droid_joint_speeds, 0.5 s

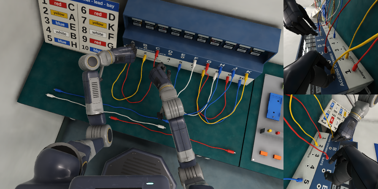R joints -13 20 -20 101 1 -56 -59, 556 25 158, 81 -18 -56, 24 97 4, 13, tips 15 27 124, 15 66 126, 6 43 74, -10 40 66, -22 39 59. L joints -1 29 22 84 46 -79 -126, 622 194 129, 82 -1 -57, -1 100 -4, 0, tips 15 -37 124, 16 -58 126, 6 -45 63, -11 -43 56, -22 -42 51. Torso joints 582. Base. Camera 149 -9 1148, 27 9 -96, 29 -96 -1

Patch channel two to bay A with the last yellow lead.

[0.00, 0.00, 0.00, -0.01, 0.00, 0.00, 0.00, 0.87, 0.000, 0.000, 0.000, 0.000, 0.000, 0.000, 0.000, 0.000, 0.000, 0.000, 0.000, 0.000, 0.000, 0.000, 0.000, 0.02, 0.04, 0.00, -0.05, -0.01, 0.00, -0.02, 1.00, 0.002, -0.008, -0.006, 0.002, 0.008, -0.006, 0.000, 0.000, 0.000, 0.000, 0.000, 0.000, 0.000, 0.000, 0.000, 0.000, 0.000, 0.000, 0.000]
